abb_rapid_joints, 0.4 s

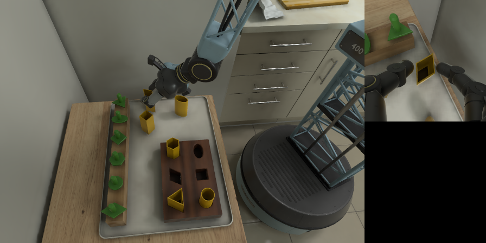R joints 8 51 -12 118 28 -28 91, 711 -311 93, 47 -49 -74, -70 -72 3, 37, tips 0 -31 176, 30 120 161, 0 29 178, -30 123 158. Torso joints 572. Camera 844 246 709, -25 -53 -81, -92 40 2
MoveAbsJ [8.2,51.0,-12.2,117.7,27.7,-27.6,91.5], vmax, fine, tool0;
g_MoveTo 36.9;
Set_thumb [0.0,-31.4,176.0];
Set_index [30.3,120.3,160.9];
Set_middle [0.0,28.8,178.3];
Set_ring [-30.3,123.2,158.4];
Set_torso [572.0];

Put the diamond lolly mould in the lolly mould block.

MoveAbsJ [8.4,51.8,-11.8,117.5,27.6,-28.2,91.7], vmax, fine, tool0;
g_MoveTo 25.9;
Set_thumb [0.0,-25.4,175.9];
Set_index [30.3,124.0,157.6];
Set_middle [0.0,23.0,177.9];
Set_ring [-30.3,123.7,156.9];
